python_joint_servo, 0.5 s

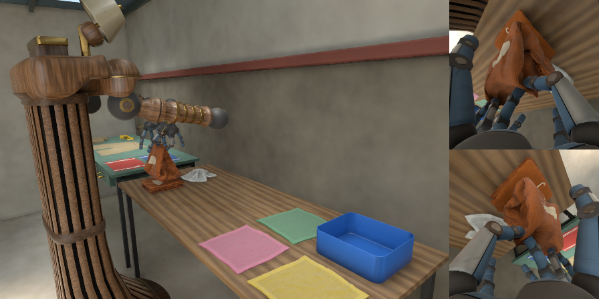R joints 11 77 -86 111 75 -79 11, 504 223 268, 2 34 -94, 4 94 34, 1, tips 0 -12 174, 116 0 177, 0 9 173, -116 0 177. L joints 80 108 -108 123 115 -54 -63, 512 355 267, -1 -34 -94, 4 94 -34, 1, tips 0 12 174, 116 0 177, 0 -9 173, -115 0 177. Torso joints 381. Base. Camera -379 -1419 649, 62 75 -22, 77 -64 -4
right.servo_j([0.197, 1.342, -1.497, 1.935, 1.313, -1.377, 0.190])
right.gripper.move(0.001)
right.move_thumb(0.000, -0.012, 0.174)
right.move_index(0.116, 0.000, 0.177)
right.move_middle(0.000, 0.009, 0.173)
right.move_ring(-0.116, 0.000, 0.177)
left.servo_j([1.389, 1.883, -1.893, 2.152, 2.004, -0.948, -1.095])
left.gripper.move(0.001)
left.move_thumb(0.000, 0.012, 0.174)
left.move_index(0.116, 0.000, 0.177)
left.move_middle(0.000, -0.009, 0.173)
left.move_ring(-0.115, 0.000, 0.177)
torso.move(0.381)
base.move(0.000, 0.000, 0.000)

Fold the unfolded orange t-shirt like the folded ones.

right.servo_j([0.175, 1.436, -1.383, 1.949, 1.436, -1.456, 0.220])
right.gripper.move(0.000)
right.move_thumb(0.000, -0.001, 0.167)
right.move_index(0.115, 0.000, 0.177)
right.move_middle(0.000, -0.008, 0.162)
right.move_ring(-0.115, 0.000, 0.177)
left.servo_j([1.465, 1.907, -1.693, 2.167, 2.107, -1.104, -1.086])
left.gripper.move(0.000)
left.move_thumb(0.000, 0.002, 0.168)
left.move_middle(0.000, 0.007, 0.162)
left.move_ring(-0.116, 0.000, 0.177)
